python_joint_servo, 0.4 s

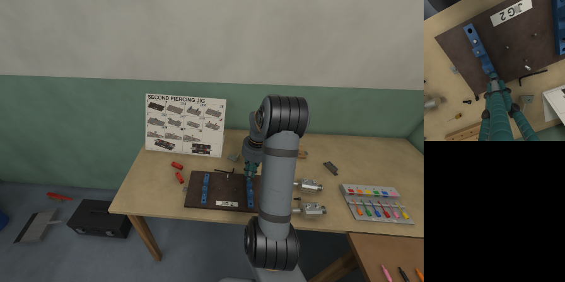R joints -21 21 27 108 -14 52 147, 557 57 51, 0 0 -100, -32 95 0, 17. Torso joints 669. Base. Camera 24 177 711, 75 7 -66, 9 -100 0
arm.servo_j([-0.363, 0.364, 0.469, 1.889, -0.236, 0.916, 2.567])
arm.gripper.move(0.017)
torso.move(0.669)
base.move(0.000, 0.000, 0.000)

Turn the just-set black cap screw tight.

arm.servo_j([-0.251, 0.202, 0.454, 1.910, -0.236, 0.911, 1.802])
